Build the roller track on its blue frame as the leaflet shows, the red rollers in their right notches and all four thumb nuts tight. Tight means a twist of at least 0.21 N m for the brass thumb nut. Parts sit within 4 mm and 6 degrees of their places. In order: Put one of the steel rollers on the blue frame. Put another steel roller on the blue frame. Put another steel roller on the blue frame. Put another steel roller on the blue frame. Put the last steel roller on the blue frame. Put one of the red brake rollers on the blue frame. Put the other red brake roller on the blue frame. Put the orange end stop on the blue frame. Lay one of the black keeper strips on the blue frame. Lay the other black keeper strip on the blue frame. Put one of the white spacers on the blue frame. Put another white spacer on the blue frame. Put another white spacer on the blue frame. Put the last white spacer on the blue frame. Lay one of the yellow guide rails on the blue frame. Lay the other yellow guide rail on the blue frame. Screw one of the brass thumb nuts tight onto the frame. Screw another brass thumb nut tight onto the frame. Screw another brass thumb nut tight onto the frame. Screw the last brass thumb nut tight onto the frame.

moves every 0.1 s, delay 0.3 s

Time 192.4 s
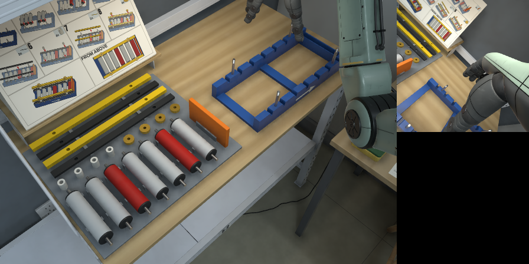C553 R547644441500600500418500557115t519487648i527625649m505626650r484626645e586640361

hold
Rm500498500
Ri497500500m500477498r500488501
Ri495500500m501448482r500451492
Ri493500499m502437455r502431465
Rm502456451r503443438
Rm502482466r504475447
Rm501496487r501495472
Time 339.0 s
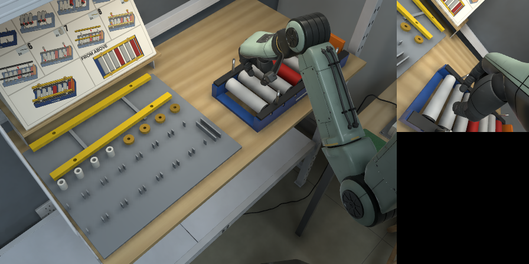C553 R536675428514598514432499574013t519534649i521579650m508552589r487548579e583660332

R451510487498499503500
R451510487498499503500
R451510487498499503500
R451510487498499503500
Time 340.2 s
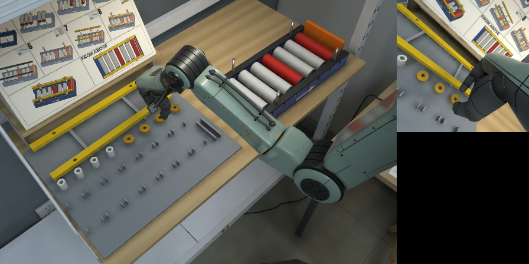C553 R470689410505600504431501572013t519534649i521579650m508552589r487548579e560655343

R466507491499499503500
R474505494
R486502497499500502500
hold
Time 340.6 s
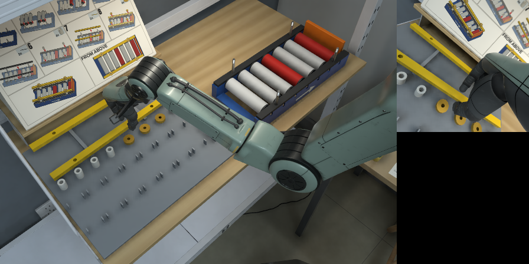C553 R449693404502600501430501571013t519534649i521579650m508552589r487548579e547650346

R501500501
hold
hold
hold
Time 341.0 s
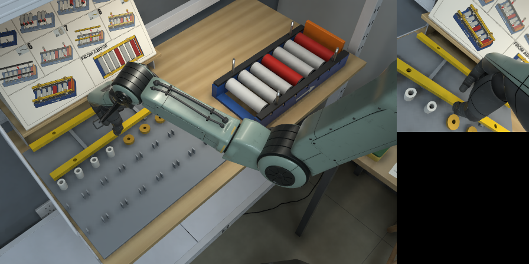C553 R442694402500600500430500571013t519534649i521579650m508552589r487548579e543648347

R500506502
R501512503501500500500
R501513502
R501512501
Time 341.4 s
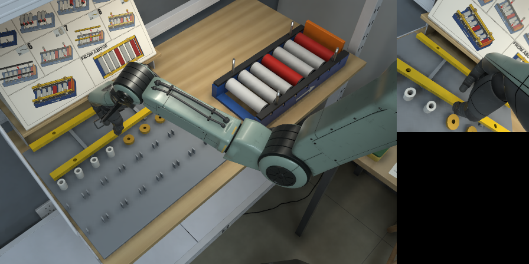C553 R442694402500600500430500571013t519534649i521579650m508552589r487548579e543648347

R500508500500500500500
R499505501
R495502505
R491500510
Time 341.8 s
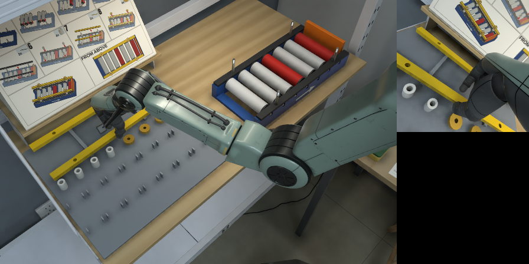C553 R442699403500600500430500571013t519534649i521579650m508552589r487548579e544649347

R488499512
R488500512
R492500508
hold
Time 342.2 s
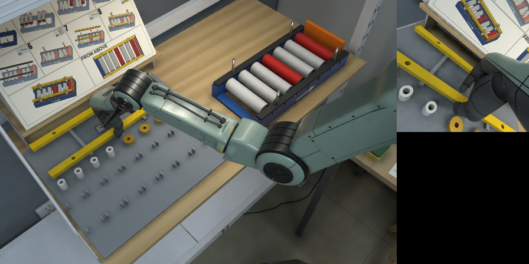C553 R440701405500600500430500571013t519533649i521579650m508552589r487548579e541647348

R502496499
R503493498
R501487498
R500484499
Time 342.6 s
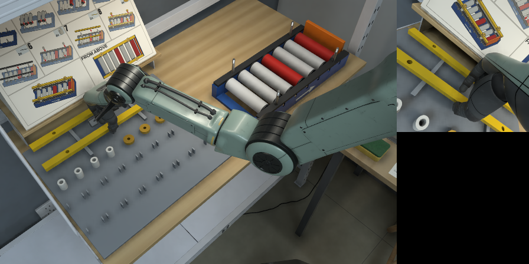C553 R436701409500600500430500571013t519533649i521579650m508552589r487548579e537644351

R500489500
hold
hold
R501491496500502500500t500498500i500501500
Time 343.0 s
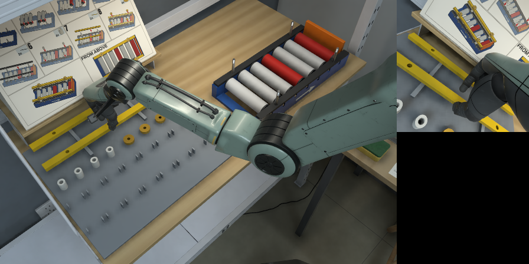C553 R437695408500600500430500571013t519533649i521579650m508552589r487548579e538645350

R502485491500504500500
R503489481500505500500
R505498472500505500500
R506503468500505499500
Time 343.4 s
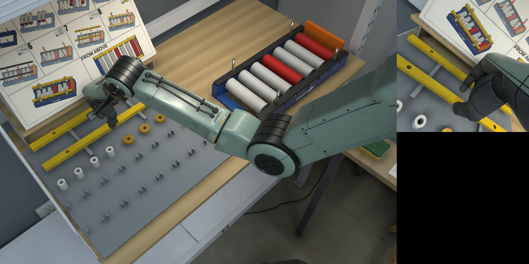C553 R437693408500600500430500572014t519533649i521579650m508552589r487548579e538645350

R507505469500506499500
R505504473499505500500
R504503479499504500500
R502502489
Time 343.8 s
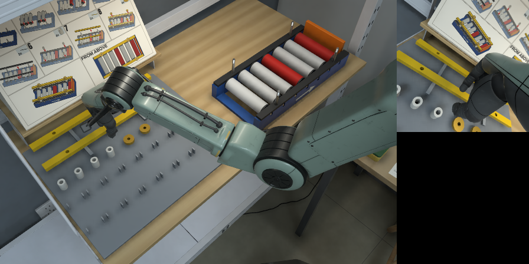C553 R439691397500600501436500577016t519531649i521580650m508552590r487548579e541648344

R501501497
hold
hold
R500505500
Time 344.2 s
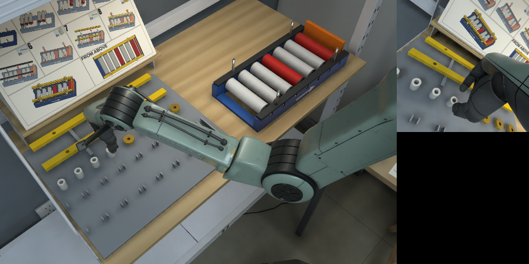C553 R441692388500600500441500581016t519531649i521580650m508552590r487548579e543650339

R500511500
R500515500
R500515501
R500513501
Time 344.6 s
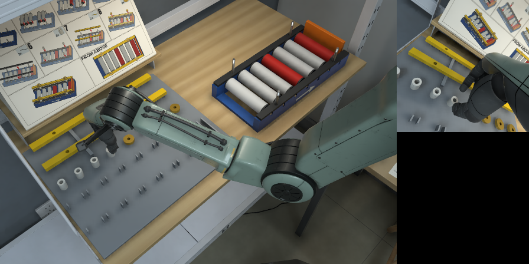C553 R441693388500600500441500581016t519531649i521580650m508552590r487548579e543650339

R500510500
hold
hold
R500500500
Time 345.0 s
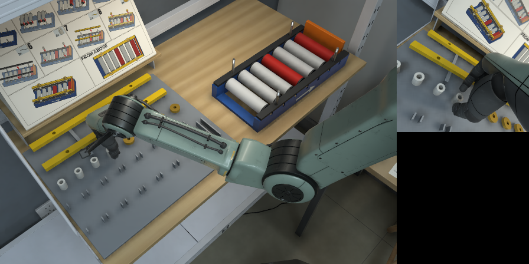C553 R441700388500600500441500581016t519531649i521580650m508552590r487548579e544650339

hold
Rt500502500i500498500
Rt500505500i500495500
Rt500505500i500495500
Rt500504500i500495500
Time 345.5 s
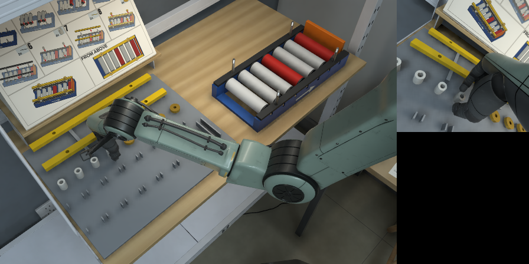C553 R441701388500600500441500581016t519531649i521580650m508552590r487548579e544650339

Rt500504500i500495500
Rt500504500i501495500
Rt500499500i500498500
Rt501503499i501495499m500500499
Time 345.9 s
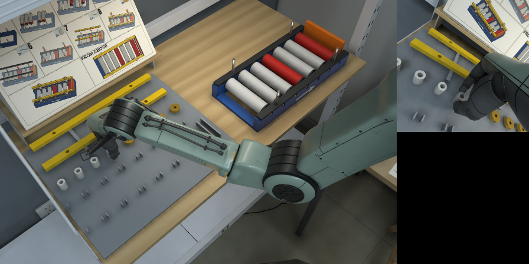C553 R441701388500600500441500581008t519536649i521575650m508552590r487548579e544650339

Rt501508498i501492497m500500497r500500497
Rt501511497i502490496m500500496r500500496
R500498500i501491497m500500496
R500489500t501511497m500500496r500500497
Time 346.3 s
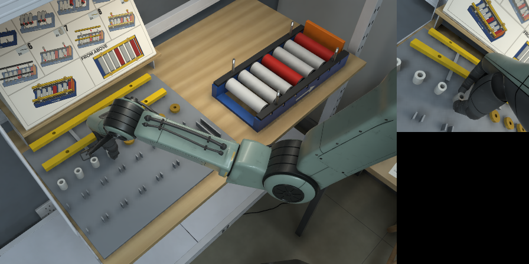C553 R441701388500600500441500581006t519537649i521572651m508552589r487548579e544650339

R502479501t502510498i501491498m500500496r500500497
R511474508m500500496r500500497
R522474517500499499500m500500496r500501497
R533480525t503510497m500500496r500501497
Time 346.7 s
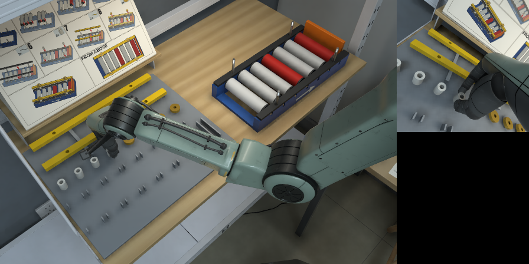C553 R441699388500600500441500581004t519539648i521571650m508552584r487549575e544650339

R540487530500499499500
R542489533500498500500m500501497r500501497
R542490533
R543490533500499499500
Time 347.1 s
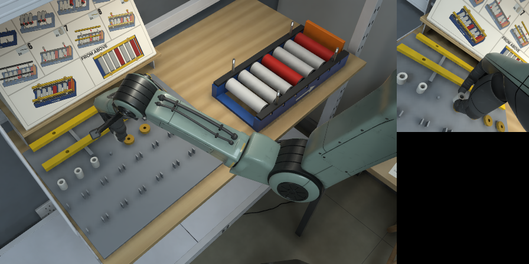C553 R450689395500600500440500580004t519539649i521571650m508553579r487549571e549652341

R542490533500499499500r500502499
R542490532500499499500
R543489532500498499500
R543489533
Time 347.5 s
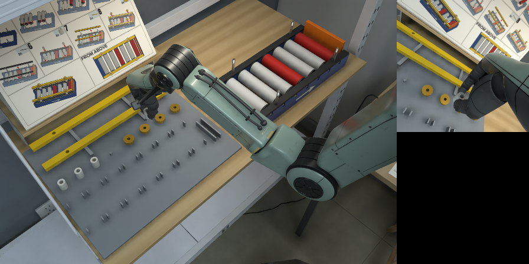C553 R468684409500600500438500579004t519539648i521571650m508554576r487550568e559655344

R542489533500499500500
R541490532500499500500
R542490532500499499500
R542489533500499499500
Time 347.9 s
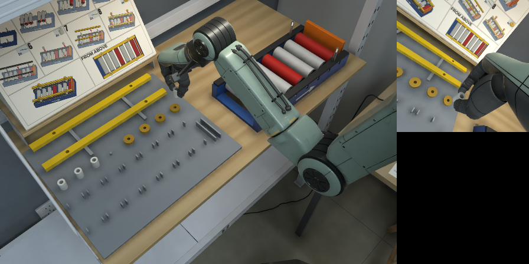C553 R487679424500600500436500577004t519539648i521571650m508554576r487552567e565656347

R542490533500499499500
R540493531500499500500
R537495528500499500500
R531499523500499499500
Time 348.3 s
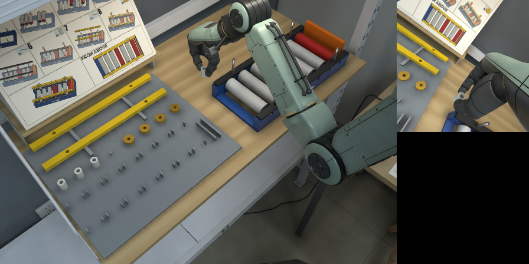C553 R506674438500600500435500576004t519539648i521571650m508554576r487552567e569655353

R522502517
R511503509
hold
hold
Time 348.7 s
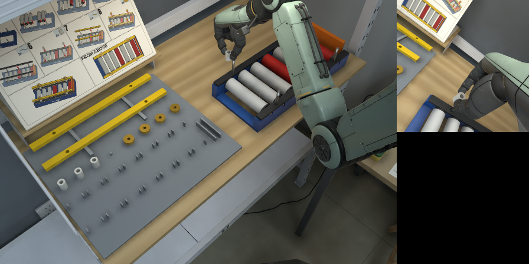C553 R522672451500600499433501575004t519539648i521571650m508554576r487552567e573654360

hold
hold
R501503500501500502500
R502507501501500504500
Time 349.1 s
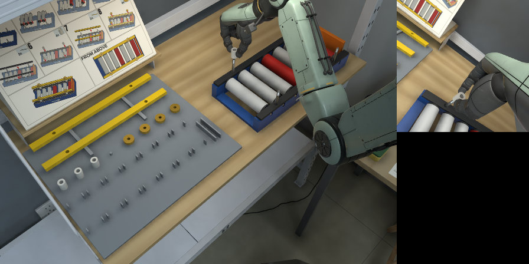C553 R525673453500600499433501575004t519539648i521571650m508554576r487552567e574653361

R502509501
R500507500
R500505500
R500502500
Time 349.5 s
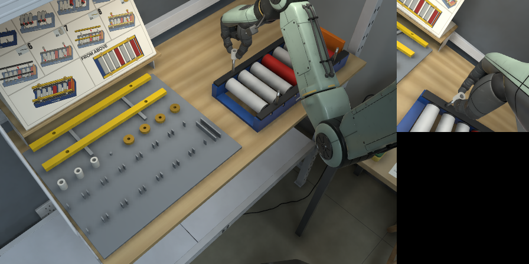C553 R525675453498600500433498575004t519539648i521571650m508554576r487552567e575654360

R500500500500500501500
hold
Rt503509498
R500501500
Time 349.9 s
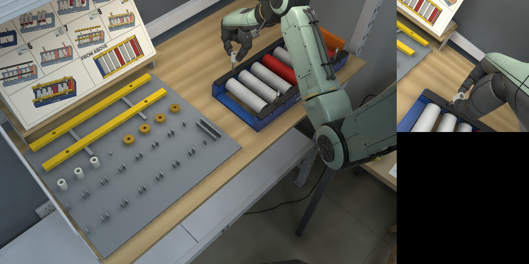C553 R525677453497600500433498575004t519539648i521571650m508554576r487552567e575654359

R500508500
R500515500
R500520499
R500521499
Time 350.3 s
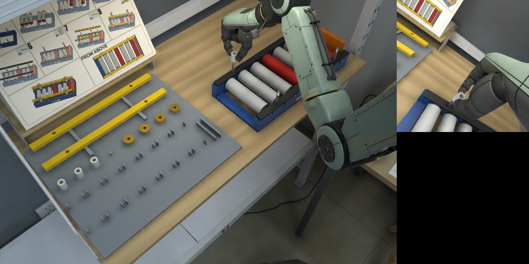C553 R525677453496600500433497575005t520539648i521571650m508554576r487552567e576654359

R500518499
R500513499
R500507499
hold
